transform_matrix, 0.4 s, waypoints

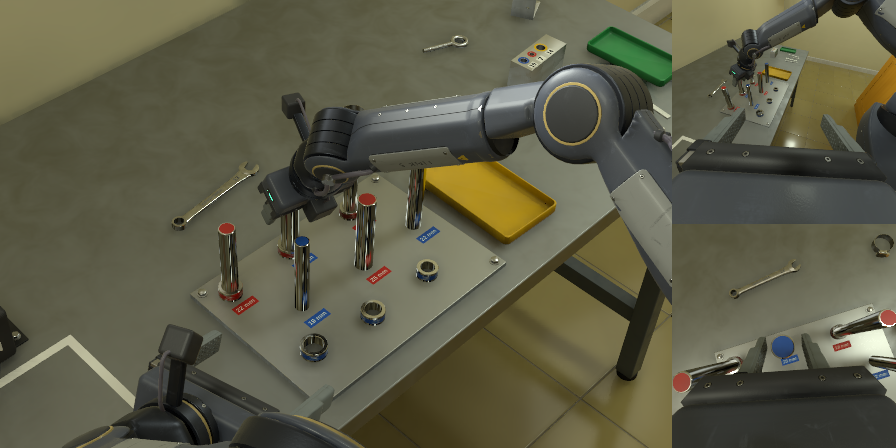R 741 -157 81, 51 -8 -86, -16 -99 0, 50. L 410 136 297, 29 -87 -40, -95 -32 1, 110. Camera -96 505 1100, 53 -47 -70, -65 -76 2
right matrix: 0.847 -0.157 0.508 0.741 -0.133 -0.988 -0.083 -0.157 0.514 0.003 -0.858 0.081; gripper: 0.050
left matrix: 0.133 -0.946 0.294 0.410 -0.374 -0.323 -0.869 0.136 0.918 0.006 -0.397 0.297; gripper: 0.110

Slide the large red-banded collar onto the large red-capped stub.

right matrix: 0.846 -0.157 0.509 0.740 -0.133 -0.988 -0.084 -0.156 0.516 0.003 -0.857 0.022
left matrix: 0.133 -0.946 0.295 0.410 -0.374 -0.323 -0.869 0.135 0.918 0.005 -0.397 0.297
